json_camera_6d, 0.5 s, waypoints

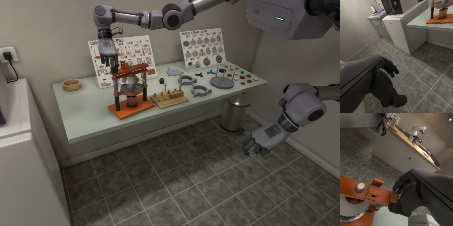R -270 -214 1016, -7 81 58, 38 56 -74, 32, tips 15 23 124, 23 70 126, 5 70 125, -11 40 66, -27 37 59. L 312 128 766, 2 68 73, 97 -20 16, 59, tips 15 -9 124, 24 -84 125, 5 -84 126, -11 -40 66, -27 -37 60. Base. Camera 1479, 6 -81 -58
{"right": {"position": [-0.270, -0.214, 1.016], "rotation": [0.921, -0.174, 0.348, 0.384, 0.557, -0.737], "gripper": 0.032, "thumb": [0.015, 0.023, 0.124], "index": [0.023, 0.070, 0.126], "middle": [0.005, 0.070, 0.125], "ring": [-0.011, 0.040, 0.066], "little": [-0.027, 0.037, 0.059]}, "left": {"position": [0.312, 0.128, 0.766], "rotation": [-0.256, -0.701, 0.665, 0.966, -0.198, 0.163], "gripper": 0.059, "thumb": [0.015, -0.009, 0.124], "index": [0.024, -0.084, 0.125], "middle": [0.005, -0.084, 0.126], "ring": [-0.011, -0.040, 0.066], "little": [-0.027, -0.037, 0.060]}, "base": [0.000, 0.000, 0.000]}

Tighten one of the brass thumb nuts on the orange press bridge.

{"right": {"position": [-0.270, -0.214, 1.016], "rotation": [0.933, -0.162, 0.321, 0.355, 0.561, -0.748], "gripper": 0.022, "thumb": [0.015, 0.026, 0.125], "index": [0.022, 0.066, 0.125], "middle": [0.005, 0.063, 0.125], "ring": [-0.011, 0.040, 0.066], "little": [-0.027, 0.037, 0.060]}, "left": {"position": [0.312, 0.128, 0.765], "rotation": [-0.256, -0.701, 0.665, 0.967, -0.198, 0.163], "gripper": 0.060, "thumb": [0.015, -0.010, 0.124], "index": [0.024, -0.084, 0.125], "middle": [0.005, -0.084, 0.126], "ring": [-0.012, -0.041, 0.064], "little": [-0.027, -0.037, 0.058]}, "base": [0.000, 0.000, 0.000]}
